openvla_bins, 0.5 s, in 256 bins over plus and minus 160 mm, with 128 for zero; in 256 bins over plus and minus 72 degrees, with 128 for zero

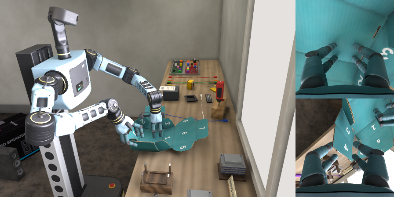R -55 192 1153, 51 72 47, 57 -70 44, 39, tips 18 -28 131, 19 27 131, -19 27 131, -19 -27 131. L 50 192 1387, 6 91 42, -7 -41 91, 38, tips 19 27 131, 19 -27 131, -19 -27 131, -19 27 131. Base. Camera 776, -6 -91 -42

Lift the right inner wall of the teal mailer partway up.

140 89 179 132 117 133 85 129 129 128 128 128 128 128 128 128 128 128 128 128 128 128 128 128 128 83 128 127 128 128 128 128 128 128 128 128 128 128 128 128 128
